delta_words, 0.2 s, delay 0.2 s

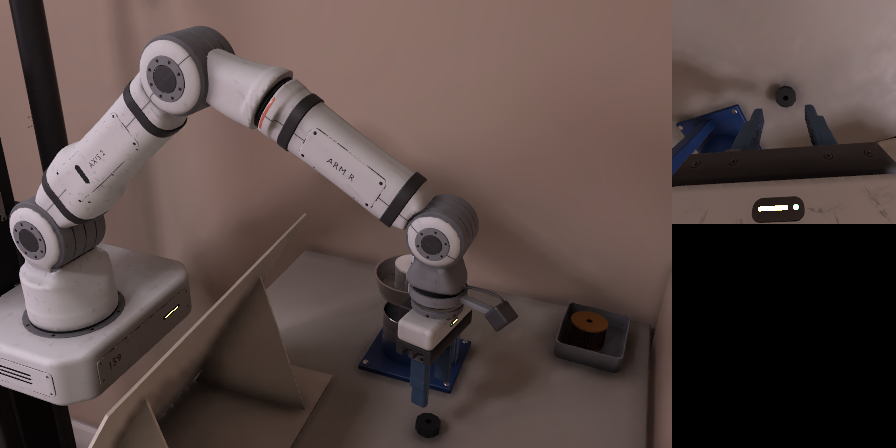R 128 578 702, 1 100 1, -59 1 -81, 51. Base. Camera 1499, 0 44 90, 100 -1 0

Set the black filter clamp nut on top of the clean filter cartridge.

R down 31 near 2 tipaway 0 B500500500
